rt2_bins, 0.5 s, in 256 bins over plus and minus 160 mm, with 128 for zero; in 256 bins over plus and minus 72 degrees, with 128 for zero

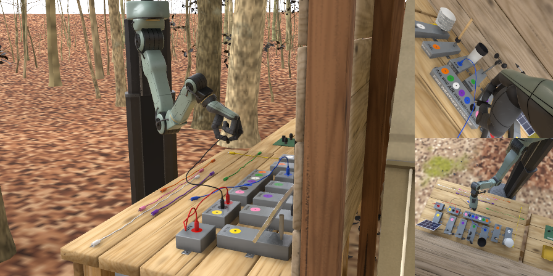R 579 265 213, 18 -4 -98, 38 92 3, 1, tips 22 41 129, 25 67 131, 8 54 76, -13 52 67. Base. Camera 2248 -109 625, -96 17 -23, 18 98 -2

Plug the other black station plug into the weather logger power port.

0 172 166 79 106 82 128 255 128 131 127 128 126 126 128 128 128 128 128 128 128 128 128
